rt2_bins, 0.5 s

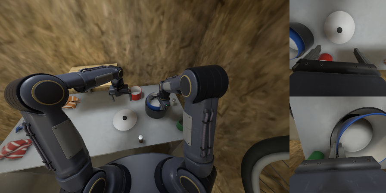R 467 -171 124, -1 0 -100, 97 26 0, 5. L 501 113 213, 0 0 -100, 0 100 0, 110. Base. Head -5 48. Camera 52 -7 734, 66 -6 -75, -9 -100 0

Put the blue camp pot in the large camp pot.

0 128 128 118 128 128 128 255 128 128 128 128 128 128 0 128 128 128 128 128
